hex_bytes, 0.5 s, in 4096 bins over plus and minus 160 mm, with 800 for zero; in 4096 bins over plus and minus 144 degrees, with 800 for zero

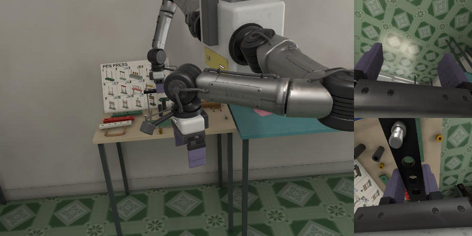R -141 656 1665, 1 100 -5, 3 -5 -100, 32. L -5 440 701, 0 100 0, -30 0 95, 94. Base. Camera 1628, -4 45 89, 100 8 0

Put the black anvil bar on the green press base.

8007B4D30800800800FEE800800800800800800000800800800
